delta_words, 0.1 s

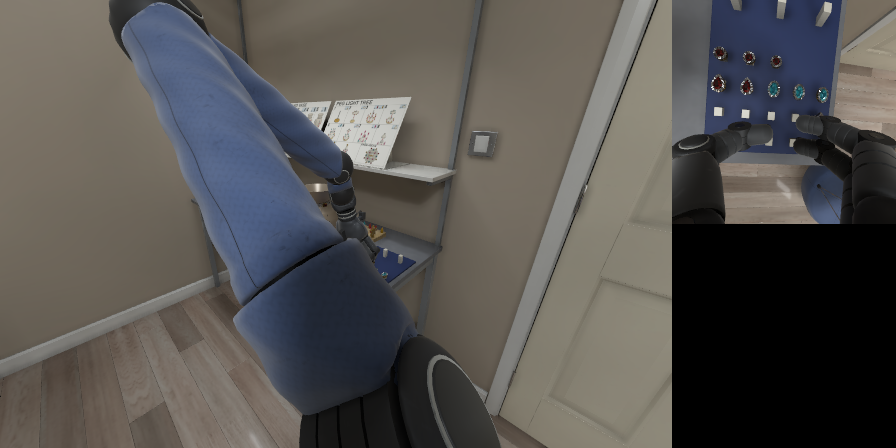R 81 462 772, 25 96 11, 73 -11 -67, 25, tips 0 -25 159, 15 23 161, -15 23 161. Base. Head -72 22. Camera 1284, 0 39 92, 100 0 0

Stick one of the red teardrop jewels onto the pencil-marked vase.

R right 38 down 10 near 35 tipnear 8 cw 3 tipleft 8 open 1t500500500i500501500 B500500500 E500500
